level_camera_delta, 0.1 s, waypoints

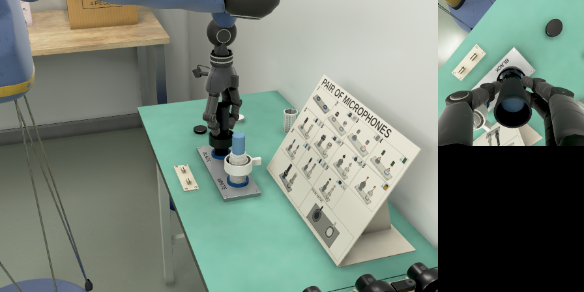R 4 666 1340, -1 100 0, 52 0 86, 36, tips 0 -30 177, 15 29 178, -15 29 178. Base. Camera 1576, 0 48 88, 100 0 0

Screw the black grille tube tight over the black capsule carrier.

R500500500500533500497t500502500i500498500m500498500 B500500500
